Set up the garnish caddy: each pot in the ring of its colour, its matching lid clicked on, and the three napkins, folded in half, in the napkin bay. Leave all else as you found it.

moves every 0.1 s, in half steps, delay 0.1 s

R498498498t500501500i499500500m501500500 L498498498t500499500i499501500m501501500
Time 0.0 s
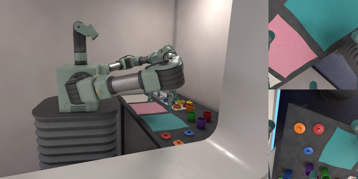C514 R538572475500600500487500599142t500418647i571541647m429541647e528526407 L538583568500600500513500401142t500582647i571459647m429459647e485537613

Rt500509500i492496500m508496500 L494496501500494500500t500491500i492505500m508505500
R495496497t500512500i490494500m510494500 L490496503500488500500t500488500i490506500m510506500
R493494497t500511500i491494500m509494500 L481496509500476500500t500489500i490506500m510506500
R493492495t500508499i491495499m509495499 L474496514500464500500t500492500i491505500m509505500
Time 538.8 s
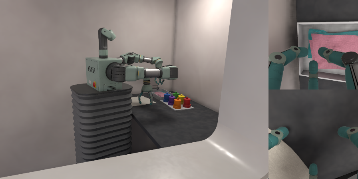C514 R528619622505599490442495419099t500442646i550529646m450529647e562549570 L568599721516595527573507432022t500519647i516490646m484491646e488534693

R475510548500494500500
R483520533
R489526520
R495526507
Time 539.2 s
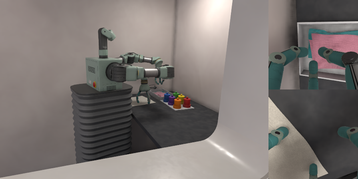C514 R524621631506599489445494417099t500442646i550529646m450529647e558550580 L567599721516595527573507432022t500519647i516490646m484491646e488533693

R496520501
hold
R500504498
hold
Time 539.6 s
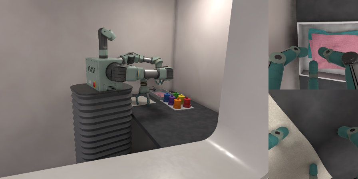C514 R523625632505599490445494417099t500442646i550529646m450529646e558553581 L568599721516595527573507432022t500519647i516490646m484491646e488533693

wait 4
Rm499499500
Rm499499501
hold
R498500498
hold
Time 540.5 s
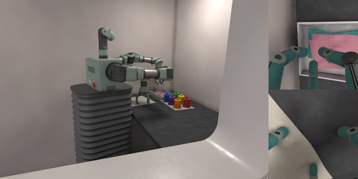C514 R523625632505599490445494417099t500442646i550529646m450529647e558553581 L567599721516595527573507432022t500519647i516490646m484491646e488534693

hold
Rm498499500
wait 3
R499500496
R501500494m498498500
R503500492
R504500489m498499500
R506500485
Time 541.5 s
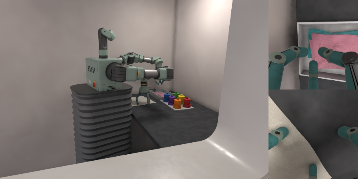C514 R523625632505599490445494417100t500442646i550529646m449528646e558553580 L567599721516595527573507432022t500519647i516490646m484491646e488534693

R507500481502502500500
R509500476m502501501
R509498476m504502501
R508498475500502498500m505502501
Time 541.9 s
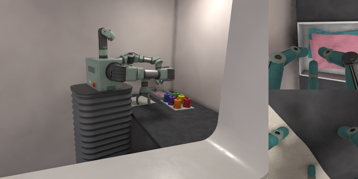C514 R525625630504599491444495417102t500442646i550529646m445527646e559553577 L567599721516595527573507432022t500519647i516490646m484491646e488534693

R508498475m506502501
R509500476m506502500
R509500476
R509500476m506502500
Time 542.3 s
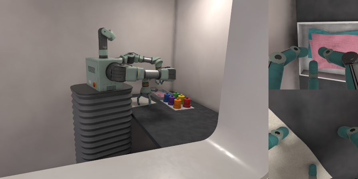C514 R526624626505599491443495418100t500442646i550529646m448529647e561553574 L567599721516595527573507432022t500519647i516490646m484491646e488534693

R509498476500502498500
R509498476
R509498476
R509498476500502500500
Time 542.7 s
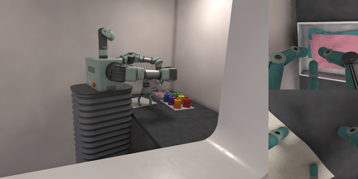C514 R528625623505599490443495418099t500442646i550529646m451530647e562553571 L568599721516595527573507432022t500519647i516490646m484491646e488534693

R509500478m502499500
R509500478
R509498478
R509498476500502500500m501499500
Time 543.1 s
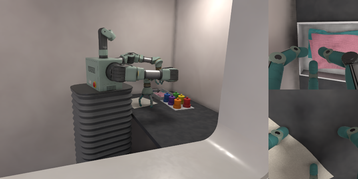C514 R529625619505599491442495419099t500442646i550529646m451529646e563553567 L568599721516595527573507432022t500519647i516490646m484491646e488534693

R509498476
R507498479m501500501
R505500481
R504500485m501500501
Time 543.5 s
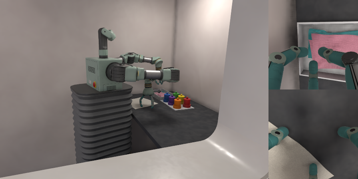C514 R531625616504599491441495419099t500442646i550529646m450528647e564553563 L568599721516595527573507432022t500519647i516490646m484491646e488534693

R504500487500502498500m501501500
R502502490
Rm503502500
hold
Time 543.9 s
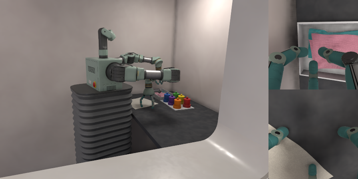C514 R532625615504599491440495420100t500442646i550529646m448528647e565552561 L567599721516595527573507432022t500519647i516490646m484491646e488534693

Rm505502500
hold
Rm506502500
hold
R500496498500500500500m505502501
R500494498m505502501
R500488498500498498500
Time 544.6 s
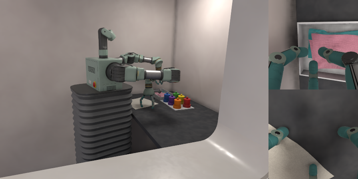C514 R532625614504599491440495420099t500442646i550529646m450529646e565553561 L567599721516595527573507432022t500519647i516490646m484491646e488534693

R500482502m501500500
R503476508m497499500
R509478519502500498500
R516482528503502495500
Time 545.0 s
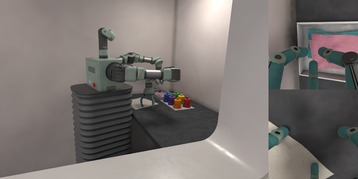C514 R532623614505599491441495420098t500442646i550529646m453530647e565551561 L568599720516595527573507432022t500519647i516490646m484491646e488534693

R521488535505502495500m498499499
R524490537505502495500
R524492537505502495500
R524492537505500495500
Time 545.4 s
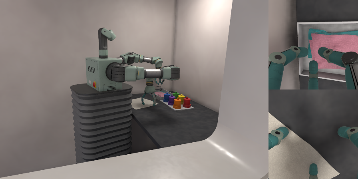C514 R536620620507599493440498420099t500442646i550529646m450529646e564549564 L568599721516595527573507432022t500519647i516490646m484491646e488533693

R524492539505500495500
R524492539505500495500
R524496537505502495500
R521500535
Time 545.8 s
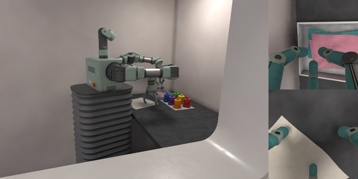C514 R540620626509599495439502420099t500442646i550529646m450529646e564548567 L568599721516595527573507432022t500519647i516490646m484491646e488533693

R516510526504502497500
R510518515
R505522505
R500518502
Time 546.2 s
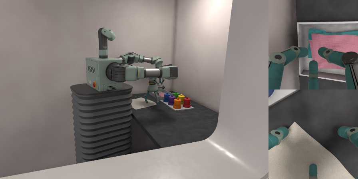C514 R543621631511599497439504421099t500442646i550529646m450529646e563549569 L568599721516595527573507432022t500519647i516490646m484491646e488533693

hold
R498504498
hold
hold
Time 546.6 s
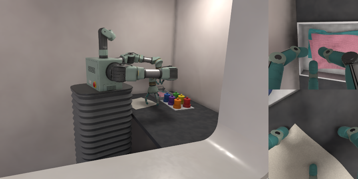C514 R543624632511599497439505421099t500442646i550529646m450529646e562551570 L568599721516595527573507432022t500519647i516490646m484491646e488533693

hold
hold
R500498498
R500500498
R500502498
hold
Rm500500501
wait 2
R499502496
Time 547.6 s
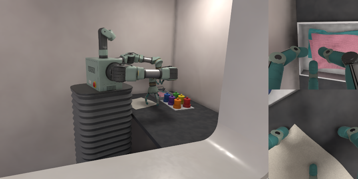C514 R544624632510599497439504421099t500442646i550529646m450529646e563551569 L568599721516595527573507432022t500519647i516490646m484491646e488533693

R501502494
R502500490
R506500485
R507500479
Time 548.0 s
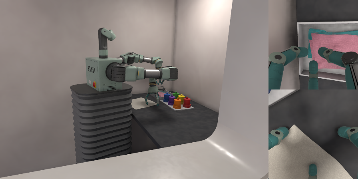C514 R544624631510599498439504421100t500442646i550529646m448528647e563551569 L567599721516595527573507432022t500519647i516490646m484491646e488534693

R510500474m503501501
R512498470m504502501
R512498470m505502501
R514500470m506502500
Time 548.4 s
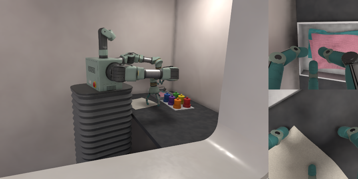C514 R545624628510599498438505421101t500442646i550529646m447528647e564551566 L567599721516595527573507432022t500519647i516490646m484491646e488534693

R512500470m506501500
R512500470
R512498470m505501500
R512498470
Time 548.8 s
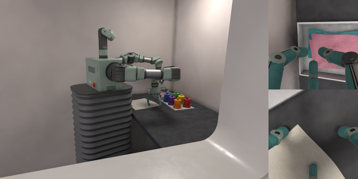C514 R548624623511599497438505421100t500442646i550529646m449529647e565550561 L568599721516595527573507432022t500519647i516490646m484491646e488533693

R512498472
R512498472
R512498472
R512498472
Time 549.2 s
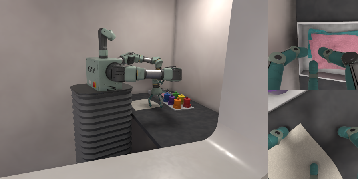C514 R550624619511599497439505421099t500442646i550529646m451530647e566550556 L568599721516595527573507432022t500519647i516490646m484491646e488533693

R512498472m501500500
R512498472
R512498472
R512498472m500499500
